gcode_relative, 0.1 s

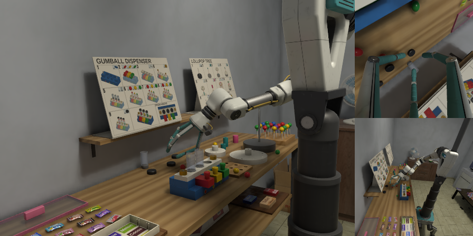R 577 12 906, 53 47 -71, 49 51 71, 54, tips 0 -34 199, 29 17 200, -29 17 200. Base. Camera -308 808 1235, 72 -68 -16, -69 -72 -4

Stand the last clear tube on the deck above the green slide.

G91 G1 X17.2 Y0.8 Z-6.9 A0.7 B-0.6 C-3.8 S54.4
